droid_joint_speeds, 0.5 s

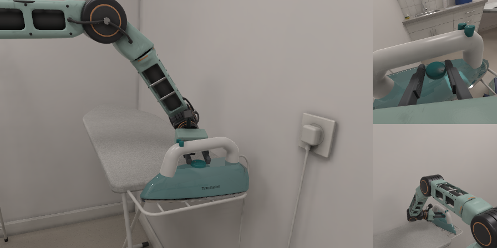R joints 44 77 6 66 -72 92 -35, 345 -549 946, -82 -50 -26, -52 85 1, 39. Torso joints 256. Camera -284 -718 1210, 92 31 -25, 33 -94 6

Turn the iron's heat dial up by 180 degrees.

[0.02, 0.16, -0.01, -0.38, 0.16, 0.24, -0.10, 0.32, 0.000]
